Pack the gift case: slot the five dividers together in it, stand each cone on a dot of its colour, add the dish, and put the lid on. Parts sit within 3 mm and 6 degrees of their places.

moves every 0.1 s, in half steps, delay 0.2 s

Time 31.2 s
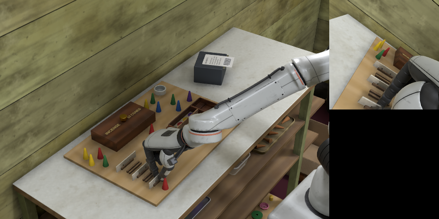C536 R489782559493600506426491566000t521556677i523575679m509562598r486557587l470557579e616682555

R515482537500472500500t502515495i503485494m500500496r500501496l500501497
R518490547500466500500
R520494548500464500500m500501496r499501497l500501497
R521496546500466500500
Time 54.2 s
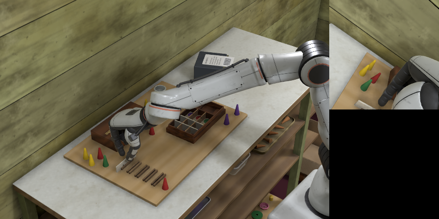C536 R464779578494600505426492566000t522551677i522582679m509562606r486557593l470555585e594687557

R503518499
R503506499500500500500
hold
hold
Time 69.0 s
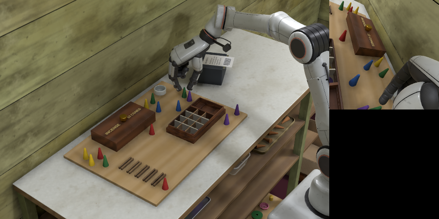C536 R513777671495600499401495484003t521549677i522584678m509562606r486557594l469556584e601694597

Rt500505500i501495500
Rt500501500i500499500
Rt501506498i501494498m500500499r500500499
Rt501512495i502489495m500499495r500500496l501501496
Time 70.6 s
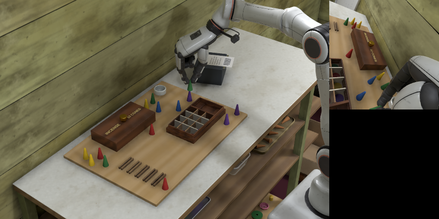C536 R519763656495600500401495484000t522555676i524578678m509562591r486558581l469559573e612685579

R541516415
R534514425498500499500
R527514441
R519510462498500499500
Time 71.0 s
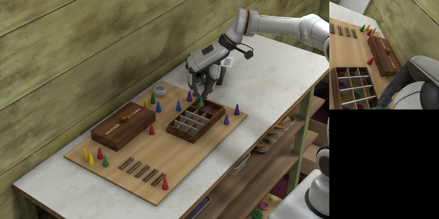C536 R529767635495600500401495485000t522555676i524578678m509564589r486560580l469559572e622681563

R509506482
R503502495
hold
hold
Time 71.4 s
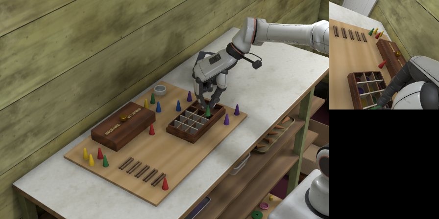C536 R531768630495600500401495485000t522555676i524578678m509564589r486560580l469559572e624681559

hold
R502516501
R501528503
R501532503
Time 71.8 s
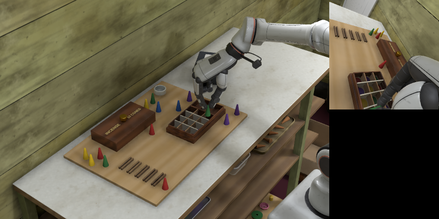C536 R531768630495600500401495485000t522555676i524578678m509564589r486560580l469559572e624681560

R502528501
R503518499
hold
hold
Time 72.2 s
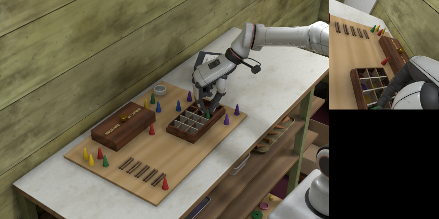C536 R531775631495600499401495485000t522555676i524578678m509564589r486560580l469559572e623681561

hold
Rt502512496i501489496r500501499
Rt501504499i500496499
Rt500499500i500501500r500499500
R500504500t500499500i500501500r500499500
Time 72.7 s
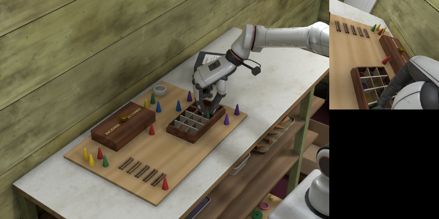C536 R531775631495600499401495485000t522555676i524578678m509564589r486561580l469559572e623681561

Rt500498500i500502500
Rt500498500i500502500
R503500499t500495500i500505500m500499502r500500502l500499502
Ri499504500m500501505r500499505
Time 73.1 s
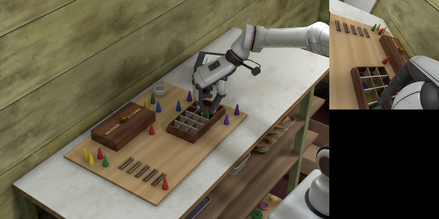C536 R531775631495600499401495485000t522552677i524581678m509564589r486560580l469559572e623681562

Rm500499506l501497507
Rm499498511r500498509l501498505
Rm499499507l502497505
R500504500i499500500m499502505r500499506l501498504
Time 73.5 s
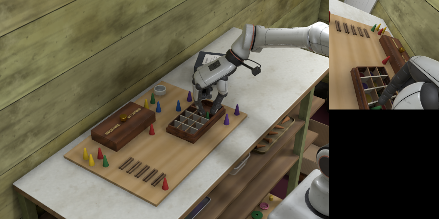C536 R531775631495600499401495485005t521548677i523585678m509563595r486559585l469557577e623681561

Rm500500503
Rm500499505r500500503l500500502
Rl500501502
hold
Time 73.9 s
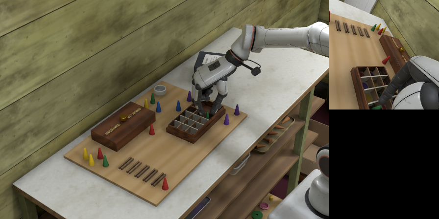C536 R531775631495600499401495485005t522548677i522585678m509563603r486557592l470554582e623681562

R503494499t500499500i500501500l500501502
R503480499
R514470499
R534468498
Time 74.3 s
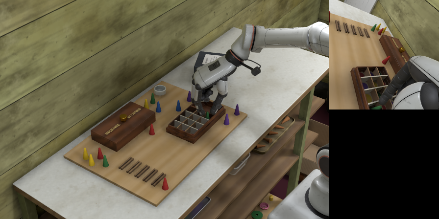C536 R531774631495600499401495485005t521547677i522585678m509562606r486557594l469555584e623681561

R551478494
R564498492500498500500
R558512493
R543512496498498499500
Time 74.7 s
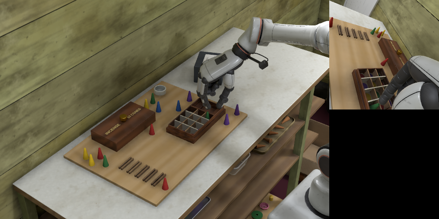C536 R540768630494600500401495485006t521547677i522586678m509562606r486557594l469556585e628681554

R525510497
hold
R503504499
hold
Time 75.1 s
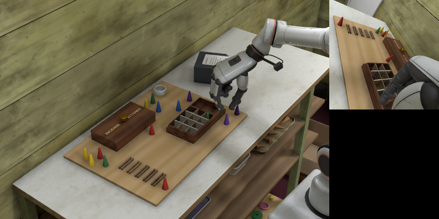C536 R548770629494600500402494484006t521547677i522586678m509562606r486557594l469556585e629681552

hold
R500516500
R502530501
R502536501
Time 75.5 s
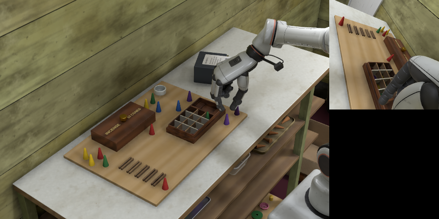C536 R548771629495600499401495484006t521547677i522586678m509562606r486557594l469556585e628681552

R502532501500500500500
R503520499
hold
hold
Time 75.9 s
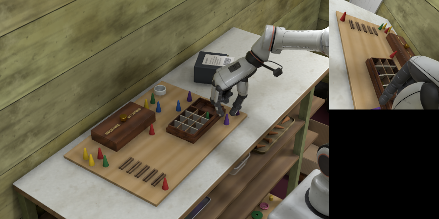C536 R548777629495600499401495484006t521547677i522586678m509562606r486557594l469556585e627681555

hold
R500502500t500503500i500497500
R500504500t500505500i500495500
Rt500505500i501495500
Rt500505500i501494500
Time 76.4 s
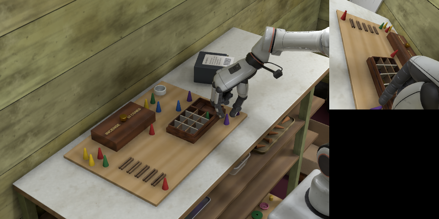C536 R548778630495600499401495484002t522549677i522583678m509562606r486557594l469556585e627681555

Rt500505500i501495500
Rt500502500i500496500
Rt500505498i500494498m500500499r499500499l501500499
Rt501511496i502488495m500499495r500500496l501501496
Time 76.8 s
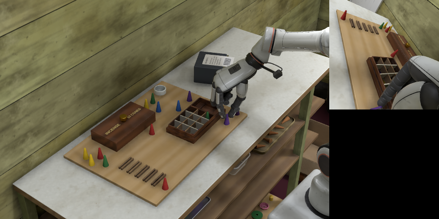C536 R548778629495600499401495484000t522553677i523579679m509562606r486557594l469556585e627681555

Rt502517494i503484493
R500500500m500500495r500500496l501501496
R500486500m500500495r500500496l501501497
R500470500r500500496l501501497
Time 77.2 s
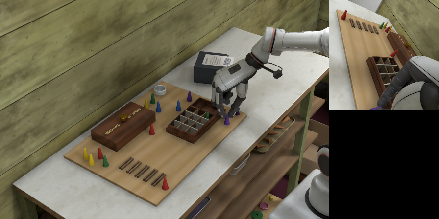C536 R548778630495600499401495484000t522554676i523578678m509562601r486557590l470557580e627681555

R493450503m500500496r500501496l500501497
R480440506m500500496r500501496l500500497
R452452517m500500496r499501496l500500497
R428474529m500500496r499501496l500501497
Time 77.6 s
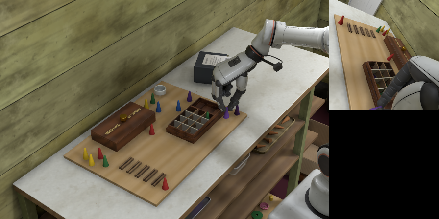C536 R546767630495600499401495484000t522554676i523578678m509562595r486558585l470558576e628681553

R415490532500502500500m500501496l500501497
R412498533r500502498l500501498
R421506529m500501497
R433516525501502503500
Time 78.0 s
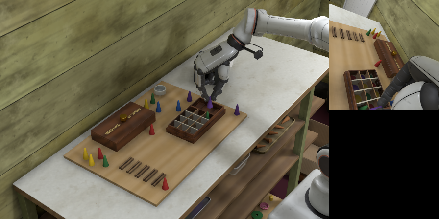C536 R526763637496600499401496484000t522554676i523578678m509563590r486559580l469559573e621682565

R458526514m500501499r499502499
R482530506
R497520501
hold
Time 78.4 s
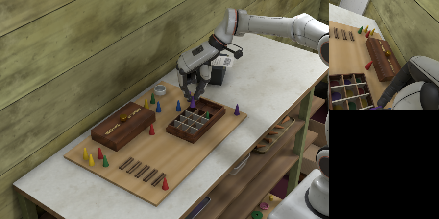C536 R518768640496600499401496485000t522554676i523578678m509564589r485561580l469559572e614683572

hold
hold
R502514501
R502528501
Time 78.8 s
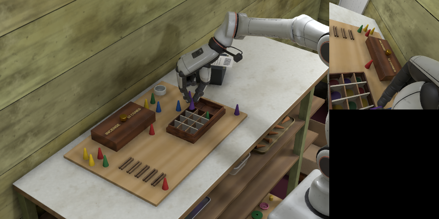C536 R518768640495600499401495485000t522554676i523578678m509564589r485561580l469559572e615683572

R502532501
R503526499
R503516499500500500500
hold
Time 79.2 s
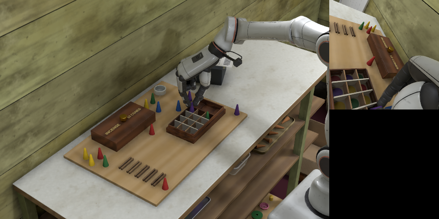C536 R518774640495600499401495485000t522554676i523578678m509564589r485561580l469559572e614683573

hold
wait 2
Rt501512496i502488496
R500502500t500504499i500496499
Rt500499500i500501500
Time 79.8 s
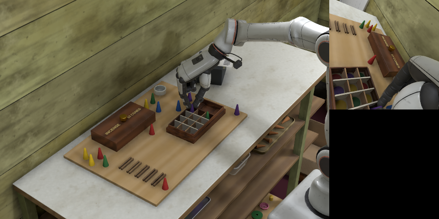C536 R518775640495600499401495485000t522554676i523578678m509564589r485561580l469559572e614684573

Ri500501500
Rt500498500i500502500
Rt501498500i500502500
R503502499t500496500i499504500
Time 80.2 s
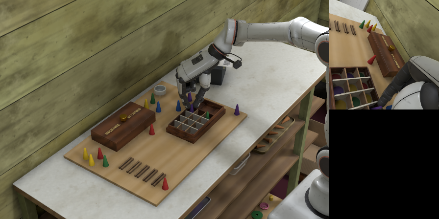C536 R518775641495600499401495485000t521552677i523580678m509564589r485561580l469559572e613684573

Rm500499502r500499501l500499501
Ri499503500m500497505r501496504l501498505
R501498498t500499500i500503500m500496508r501496506l500498504
R501486498t500499500i500503500m500499509r500498508l501498508
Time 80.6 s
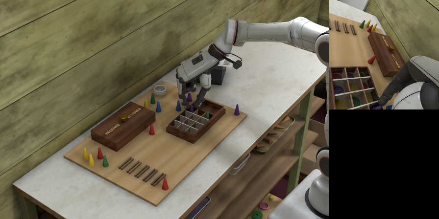C536 R518775641495600499401495485004t521548677i522583678m509563592r486559581l469558574e614684573

R496472495m500500506l500499505
R474468482t500499500m500499505r500499504l500500504
R450474467t500499500m500500503r500500503l501500502
R434486455m500500503r500500503l501500502
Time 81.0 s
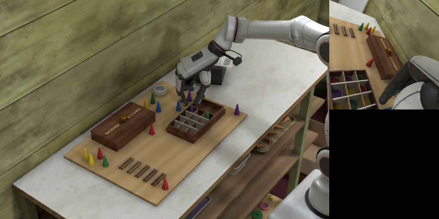C536 R516770639495600499401495485005t521547677i522586678m509561601r486557589l469556581e614683572

R424500448500498500500m500501503r500500503l501500502
R422508447r500500503l500500502
R425510447m499501502l501499501
R430508450
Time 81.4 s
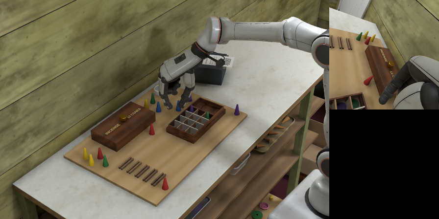C536 R499769628497600499401496484006t521547677i522586678m509561604r486557593l470556584e609684572

R437508457
R453506469500498504500
R469504478
R486502489
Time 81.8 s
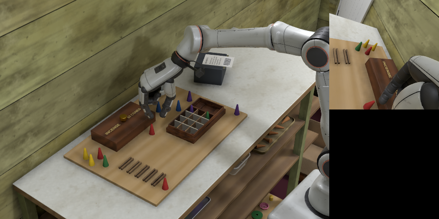C536 R485770619496600499401496483006t521547676i523586678m508562605r486557594l470555584e603686573

hold
hold
hold
hold
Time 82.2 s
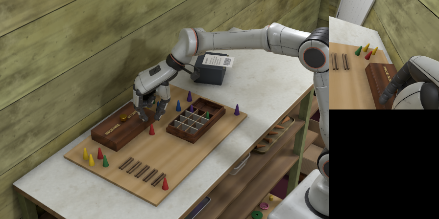C536 R483770617495600499402495483006t521547676i523586678m508562605r486557594l470555584e602686573

hold
R503500502
hold
hold
hold
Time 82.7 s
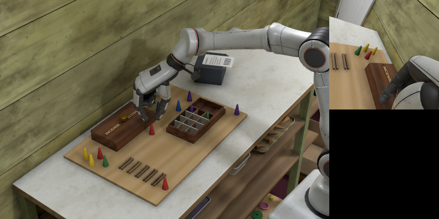C536 R483770618495600499402495483006t521547676i523586678m508562605r486557594l470555584e602686573

R501516498
R502530497502500501500
R502536497
R504530498
R503518499
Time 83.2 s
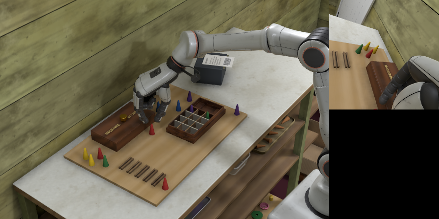C536 R483775617495600499402495483006t521547676i523586678m508562605r486557594l470555584e601686573

hold
hold
R502502501t500502500i500497500
R502504501t500505500i500495500
Ri500495500
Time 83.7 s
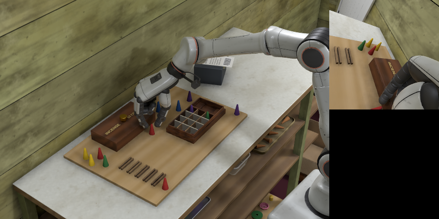C536 R483777617495600499402495483006t521547677i523586678m508562605r486557594l470555584e601686574

Rt500504500i500495500
Rt500504500i501495500
Rt500504500i501495500
Rt500500499i500498499
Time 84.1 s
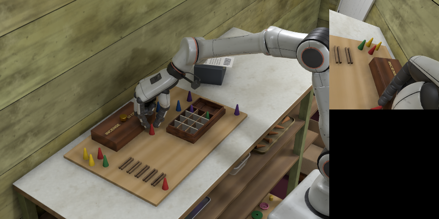C536 R483778617495600499402495483000t522552677i523580679m508562605r486557594l470555584e601686574

Rt500506498i501493497m500500498r500501498l500500499
Rt501512496i502487495m501500495r500500496l500500496
R503498499t502517495i503485495r500500496l501500496
R504484500m500500495r500500496l501501496
